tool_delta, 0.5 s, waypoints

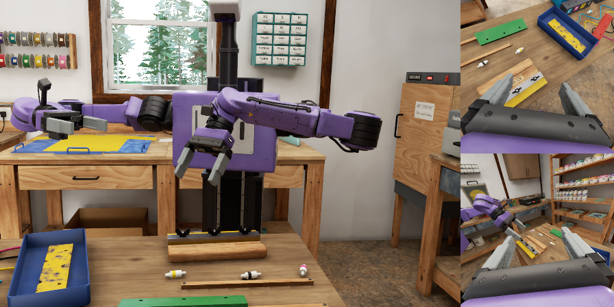R -341 139 974, 88 7 -47, -47 -5 -88, 94. L -76 248 950, -36 76 -53, -82 0 57, 94. Camera 413, 0 20 98, 100 -2 0

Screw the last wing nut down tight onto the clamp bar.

done
